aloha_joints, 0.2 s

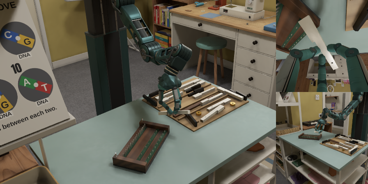R joints 10 47 66 -40 -111 -60, 643 -181 123, 39 -18 -90, 70 69 17, 16, tips 0 -13 152, 19 11 152, -13 7 151. Torso joints 618. Base. Camera 1479 -985 836, -71 53 -47, 62 78 -6
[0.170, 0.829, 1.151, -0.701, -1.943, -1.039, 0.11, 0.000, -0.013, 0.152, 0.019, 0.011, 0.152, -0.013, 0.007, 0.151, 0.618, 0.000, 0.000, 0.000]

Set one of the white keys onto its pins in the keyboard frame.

[0.231, 0.895, 1.017, -0.478, -1.943, -0.657, 0.01, 0.000, -0.009, 0.150, 0.013, 0.007, 0.149, -0.010, 0.008, 0.150, 0.618, 0.000, 0.000, 0.000]
